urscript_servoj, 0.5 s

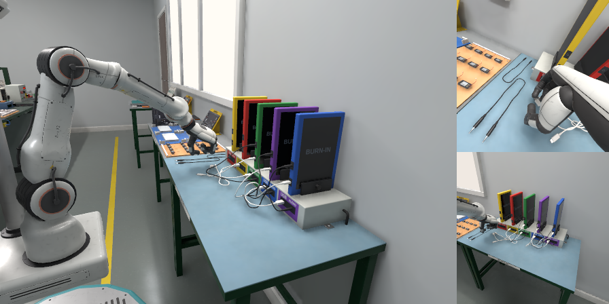R joints -23 9 108 -19 26 37, 648 271 60, 4 29 -95, 100 -9 2, 7, tips 25 46 155, 25 87 157, 9 62 105, -14 57 94, -30 55 85. Torso joints 272. Base. Camera 187 -812 452, 47 83 -30, 88 -48 2
servoj([-0.3993, 0.1650, 1.8814, -0.3271, 0.4483, 0.6451])
rq_move(242)
set_thumb([0.025, 0.046, 0.155])
set_index([0.025, 0.087, 0.157])
set_middle([0.009, 0.062, 0.105])
set_ring([-0.014, 0.057, 0.094])
set_little([-0.030, 0.055, 0.085])
set_torso([0.272])
set_base([0.000, 0.000, 0.0000])

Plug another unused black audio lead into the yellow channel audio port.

servoj([-0.3552, 0.2273, 1.8012, 0.3025, 0.5311, -0.2885])
set_index([0.025, 0.088, 0.157])
set_base([0.000, 0.000, 0.0001])
